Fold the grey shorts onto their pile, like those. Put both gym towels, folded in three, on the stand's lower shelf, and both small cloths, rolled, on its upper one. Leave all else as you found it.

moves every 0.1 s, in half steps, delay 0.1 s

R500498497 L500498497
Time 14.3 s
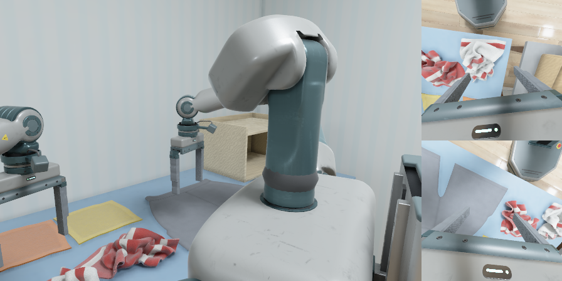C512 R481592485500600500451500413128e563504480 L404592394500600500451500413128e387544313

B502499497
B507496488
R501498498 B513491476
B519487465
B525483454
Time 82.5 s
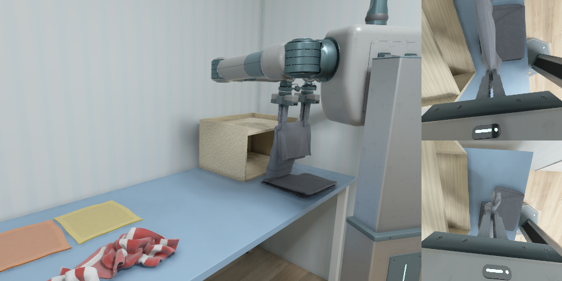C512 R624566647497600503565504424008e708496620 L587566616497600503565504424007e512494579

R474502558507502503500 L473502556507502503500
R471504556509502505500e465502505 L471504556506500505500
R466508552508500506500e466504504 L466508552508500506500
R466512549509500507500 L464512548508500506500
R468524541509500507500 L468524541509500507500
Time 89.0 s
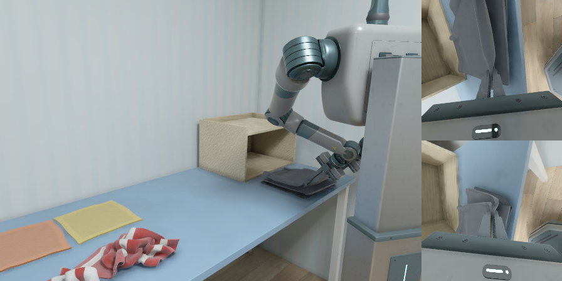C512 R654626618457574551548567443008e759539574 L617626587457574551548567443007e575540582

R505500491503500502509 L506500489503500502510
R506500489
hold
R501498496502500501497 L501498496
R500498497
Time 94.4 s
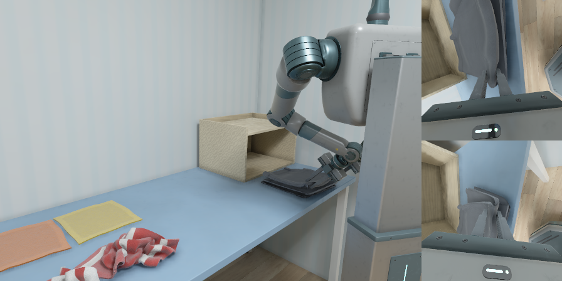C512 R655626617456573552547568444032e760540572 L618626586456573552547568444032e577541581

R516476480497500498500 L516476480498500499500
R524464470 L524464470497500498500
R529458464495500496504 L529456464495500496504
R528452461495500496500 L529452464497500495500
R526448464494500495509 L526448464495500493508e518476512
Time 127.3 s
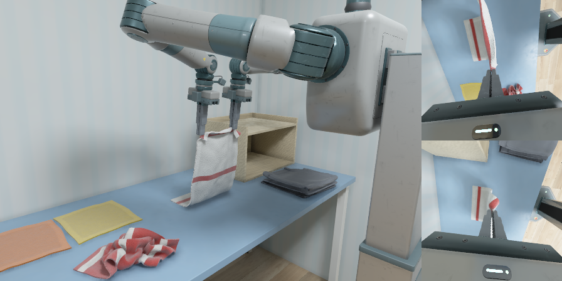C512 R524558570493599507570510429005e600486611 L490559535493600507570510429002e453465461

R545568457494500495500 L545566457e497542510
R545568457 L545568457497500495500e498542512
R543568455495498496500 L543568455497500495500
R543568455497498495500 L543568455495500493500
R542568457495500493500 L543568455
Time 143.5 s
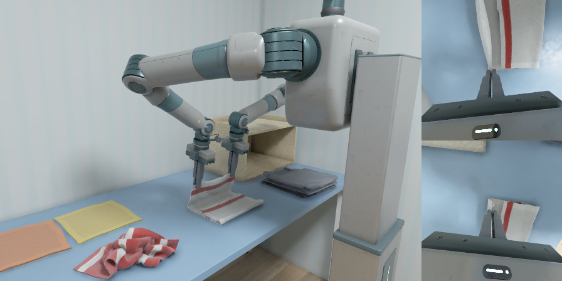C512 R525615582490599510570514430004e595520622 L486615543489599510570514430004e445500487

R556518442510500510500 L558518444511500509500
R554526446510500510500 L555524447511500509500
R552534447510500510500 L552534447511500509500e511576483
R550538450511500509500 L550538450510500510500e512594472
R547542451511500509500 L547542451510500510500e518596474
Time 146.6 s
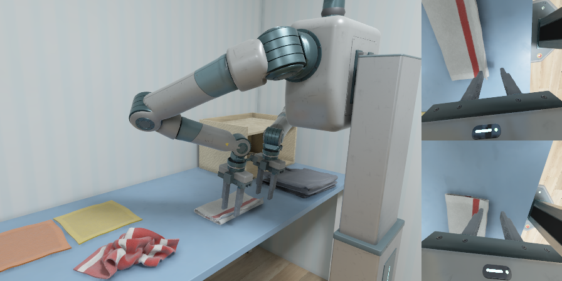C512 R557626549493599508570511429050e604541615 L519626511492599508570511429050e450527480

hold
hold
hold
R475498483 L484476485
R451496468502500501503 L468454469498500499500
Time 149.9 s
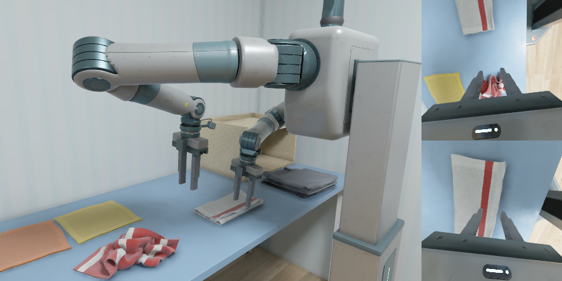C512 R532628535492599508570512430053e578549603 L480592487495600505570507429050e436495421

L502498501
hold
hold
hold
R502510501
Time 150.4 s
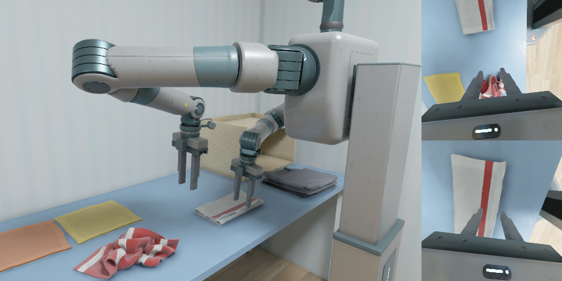C512 R532628535492599508570512430053e577551603 L480592488495600505570507429050e436496420

R502522501
R500532503
R500536503
R499536504
R500534503
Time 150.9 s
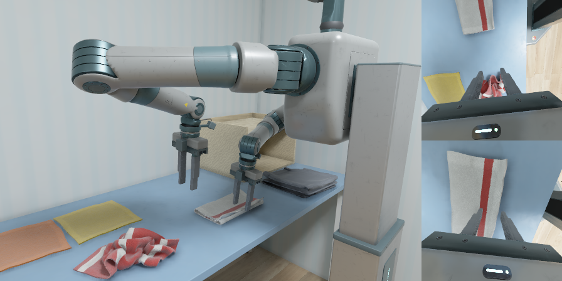C512 R532634536492599509570511430053e578553603 L480592488495600505570507429050e436496420

R500524503
hold
hold
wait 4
R503500500
R503502500
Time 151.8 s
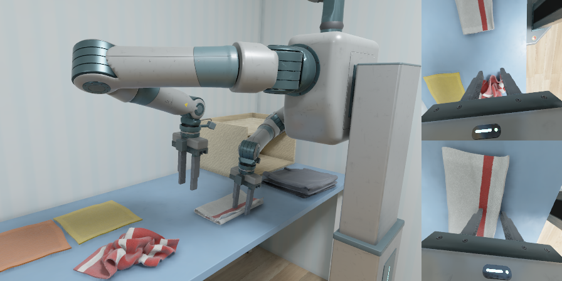C512 R531638536492599508570511430053e579555602 L480592488495600505570507429050e436496420

R503504500
R503506500
R502506501
hold
hold
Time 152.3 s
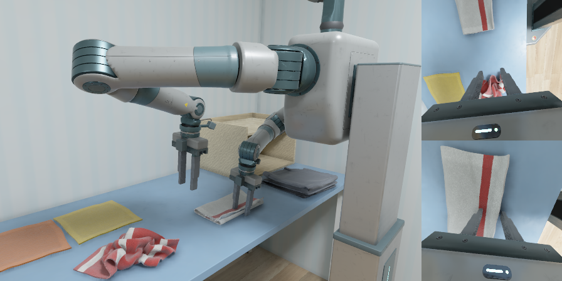C512 R531639536492599509570512430053e580555602 L480592488495600505570507429050e436496420

hold
R503502500
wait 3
R502502501500500500494
R500502503
R499502504500500500492
R499500504
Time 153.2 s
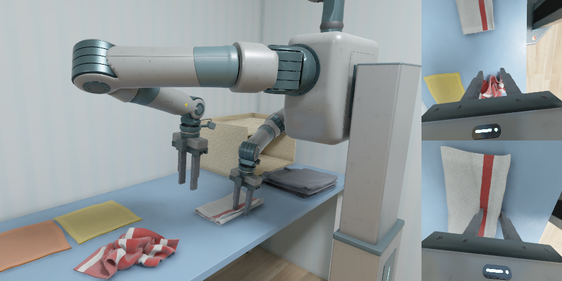C512 R531639536492599509570512430041e580555601 L480592488495600505570507429050e436496420

R499502504500500500493
R498502506
R499502504500500500493
R498502506
R498504506500500500492
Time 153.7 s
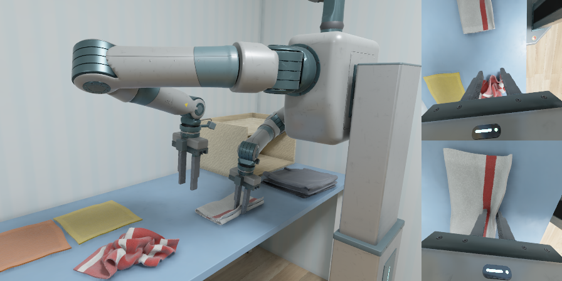C512 R530639537492599509570512430028e580555602 L480592487495600505570507429050e436496420

R496502505
R496502505498500499493
R496502505
R498504506500500500492
R498504506
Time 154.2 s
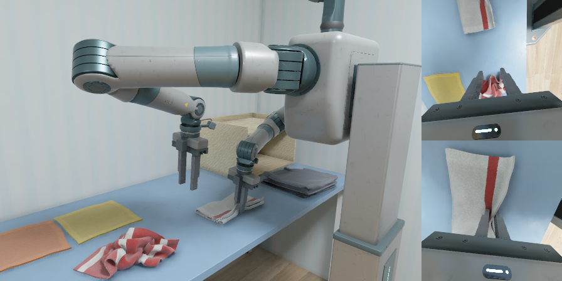C512 R529638538492599508570511430010e579554602 L480592487495600505570507429050e436496420

R499506507500500500495
R499506507500502500495
R502506504
hold
R503504502
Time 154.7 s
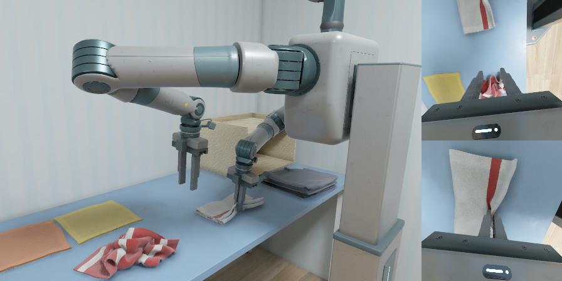C512 R528638539492599509570512429007e579554603 L480592487495600505570507429050e436496421

hold
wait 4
R499486507502498501500 L496478505
R496466515505498504500 L490456510
R492448519506498505500 L483440515
R489438520505500507500 L482434516
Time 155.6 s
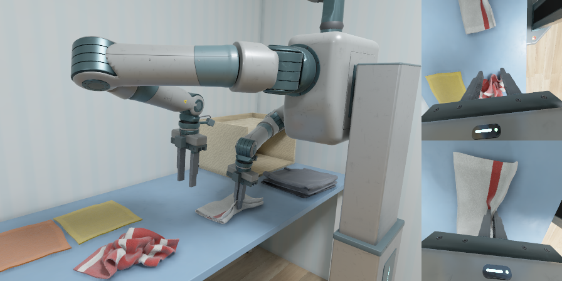C512 R528635540491599510570513430007e579553603 L479588488495600505570507429050e436494420

R490434522507500508500 L483436515
R488432524510500510500 L483440515e502458494
R489432527514500514500 L483446515
R488432528516500515500 L483448515
R488432531518500517500 L483452515
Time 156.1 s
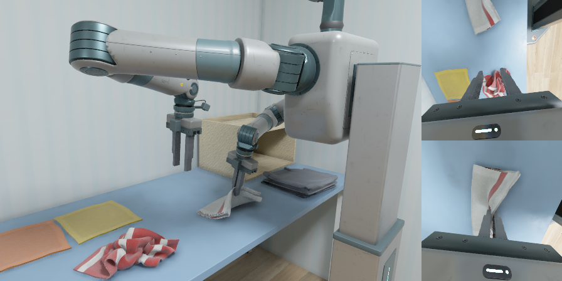C512 R525621545484597516569522431007e578546607 L474576492495600505570507429050e437486418

R488432531518500517500 L484452513
R486432530518500517500e484462513 L484452513
R486432530518500517500e483460512 L484452513
R485430529519500518500 L484452513
R486430527521500522500 L483450515
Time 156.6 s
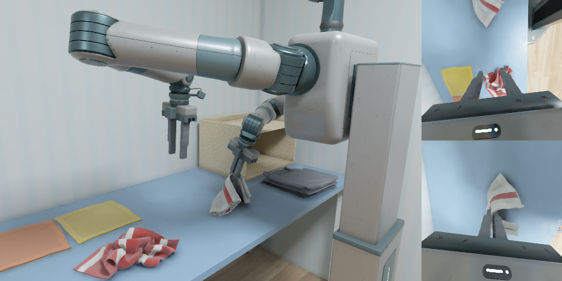C512 R522607551473592527565538435007e575538609 L470566494495600505570507429050e438481417

R486430524523500523500 L483450515
R487432520523500523500 L483450515
R485432519525500523500e459456493 L484450513
R485432519525500523500e449438490 L483450515
R485432519524500524500e443424485 L483450515
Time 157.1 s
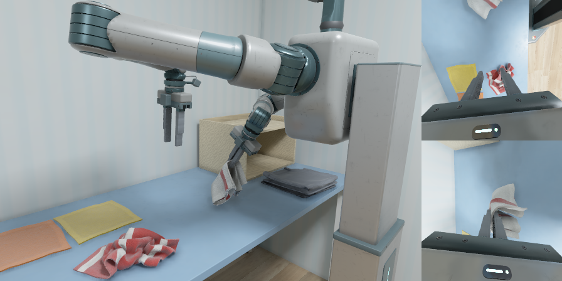C512 R518594556460582541558557442007e570532609 L466556497495600505570507429050e439477416

R488436516523500523500e446426485 L484452513
R493454512516500515500e460444486 L490464510
hold
R502490504505502504500 L502492501
hold
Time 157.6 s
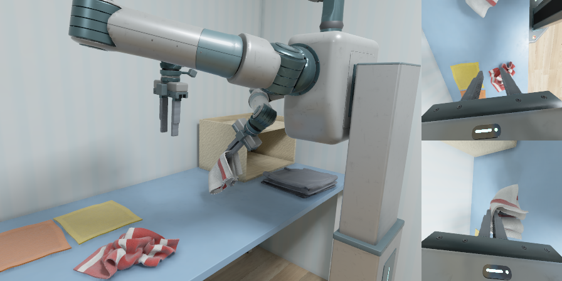C512 R516584558451571550551570450007e561519607 L463549499495600505570507429050e439473417

R503498500
hold
hold
hold
hold
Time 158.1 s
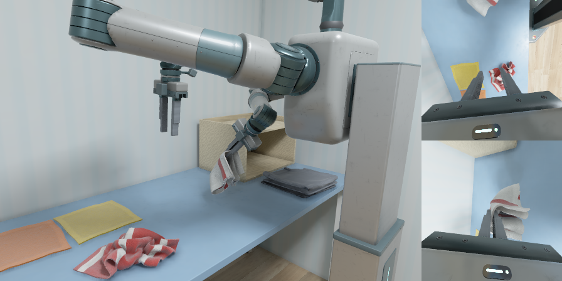C512 R516584559451571550550570450007e560519607 L463549499495600505570507429050e440473416

hold
hold
hold
hold
hold
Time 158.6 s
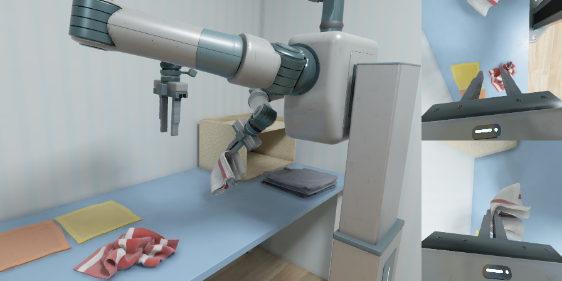C512 R516584559451571550550570450007e560519607 L463549499495600505570507429050e440473416

hold
hold
hold
hold
hold
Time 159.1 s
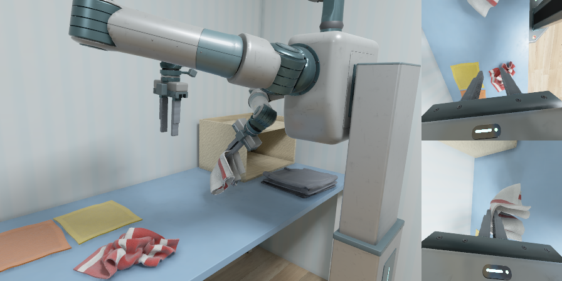C512 R516584559451571550550570450007e560519607 L463549499495600505570507429050e440473416

hold
hold
hold
hold
hold
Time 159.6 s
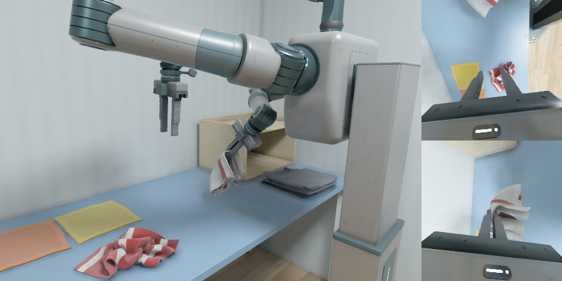C512 R516584559451571550550570450007e560519607 L463549499495600505570507429050e440473416

hold
hold
hold
hold
hold
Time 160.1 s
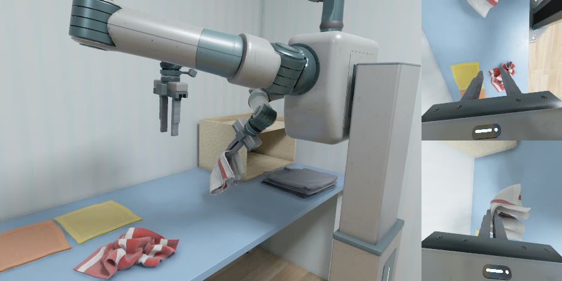C512 R516584559451571550550570450007e560519607 L463549499495600505570507429050e440473416

hold
hold
hold
hold
hold
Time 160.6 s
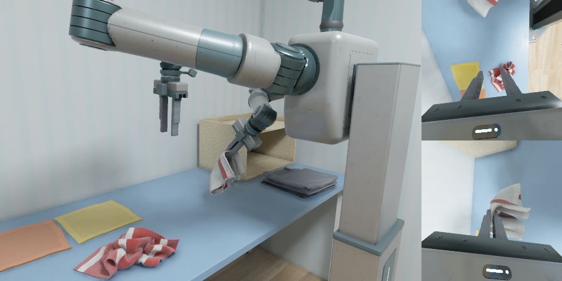C512 R516584559451571550550570450007e560519607 L463549499495600505570507429050e440473416

hold
hold
hold
hold
hold
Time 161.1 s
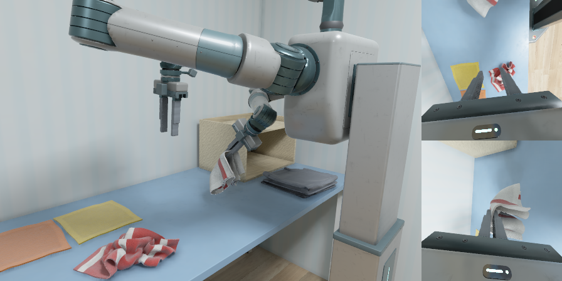C512 R516584559451571550550570450007e560519607 L463549499495600505570507429050e440473416

hold
hold
hold
hold
R490508513493498492500
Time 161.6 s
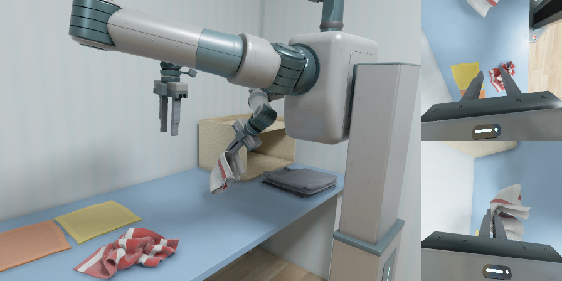C512 R516584559451571550550570450007e560519607 L463549499495600505570507429050e440473416

R478518524486498486500
R468526533479500481500
R467528535476500478500
R467528535475500477500
R468526533475500477500
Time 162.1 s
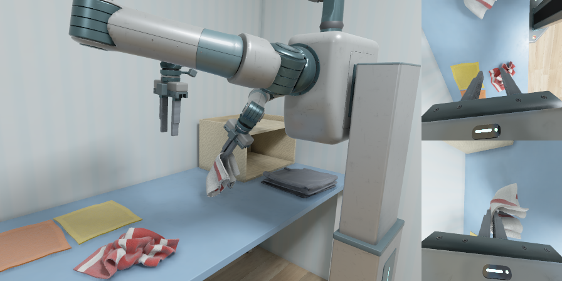C512 R511589564460581542558558443006e566516612 L463549500495600505570507429050e439473417

R472526529475500477500
R476528524475500477500
R478534521475500477500
R481544518476500478500
R490552510476500478500
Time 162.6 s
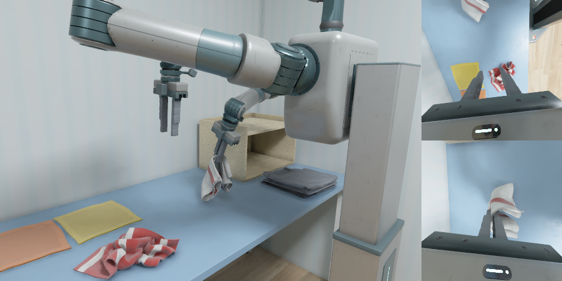C512 R504595570475593527566537434006e572513617 L463549499495600505570507429050e440473416

R502558501478500480500e504520498
R514556488
R523552480495500496500
R531548471
R535544469503500502500
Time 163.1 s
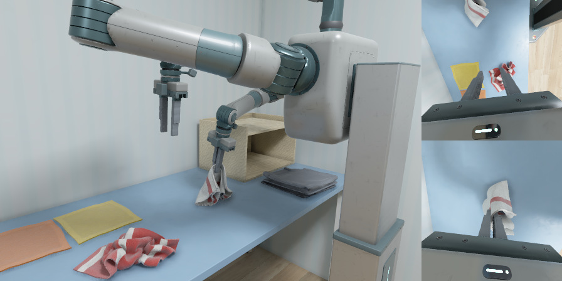C512 R505607569484597516569523431006e573517616 L463549500495600505570507429050e440473416

R537542466503500502500
R537542466503500505500
R536540465505498507500
R536538465507498508500
R536536465508500509500
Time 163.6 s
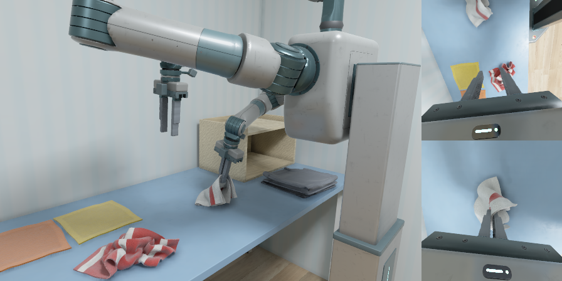C512 R512616562481596519568527432006e574526614 L463549499495600505570507429050e440473416

R537536466510500510500
R539536464511500512500
R539536464511500512500e493548474
R539534464511500512500
R537532463513500513500
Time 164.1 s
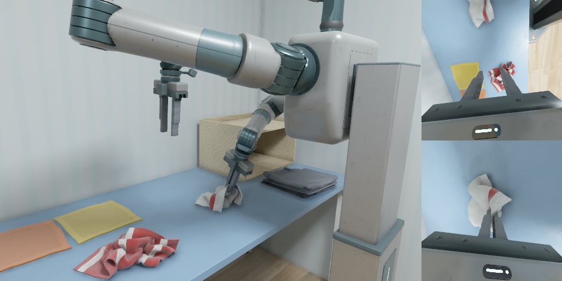C512 R519624554474593526566537435006e574536610 L463549499495600505570507429050e440473416

R539532464513500513500
R539532464514500514500
R539530464514500514500
R540528463516500515500
R540526460516500515500
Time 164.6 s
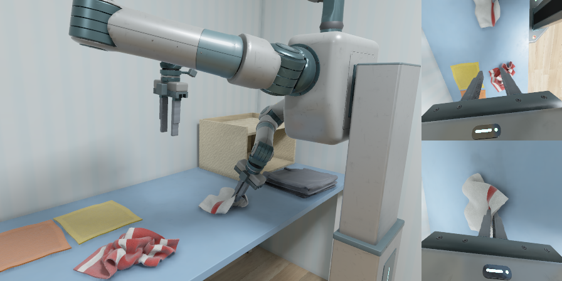C512 R527631547465587535562549439006e573548603 L463549499495600505570507429050e440473416

R537524463514500514500e493554451
R528516474511500512500
R516508487
hold
hold
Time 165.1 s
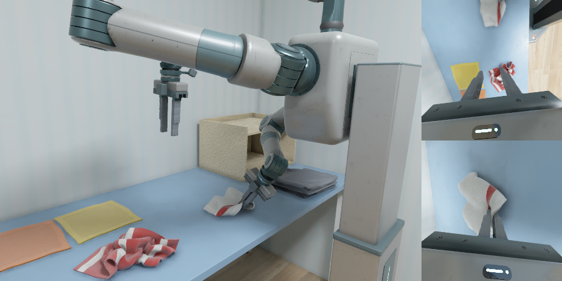C512 R532635541459581542558559443006e572558594 L463549499495600505570507429050e440473416

hold
hold
hold
R499480502494500495500
R498460503489500488500
R495444506486500486500
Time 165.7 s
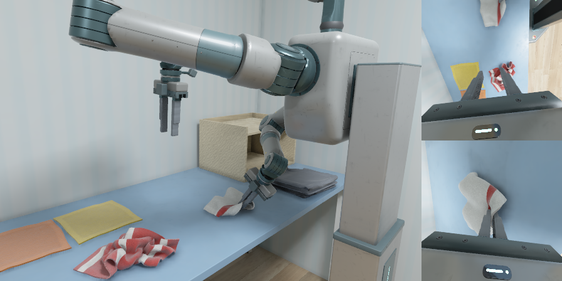C512 R532633541460582541558557442006e572558594 L463549499495600505570507429050e440473417

R497440507484500485500
R497440507484500485500e497442539
R500440503484500485500e496442537
R503440500482500483500
R504442498481500482500
